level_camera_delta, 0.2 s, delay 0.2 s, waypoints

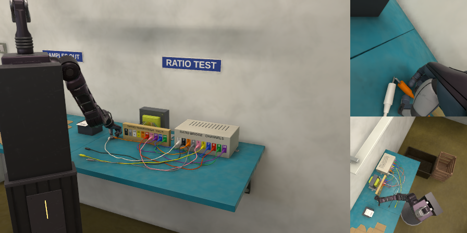R -375 724 1853, 16 98 -7, 39 0 92, 10, tips 14 24 91, 14 55 92, 5 37 62, -8 34 56, -18 33 50. Base. Camera 724, 0 30 95, 100 0 0

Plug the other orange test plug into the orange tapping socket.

R499505500501500500496t500504500i500495500m500500500r500500500l500500498 B500500500
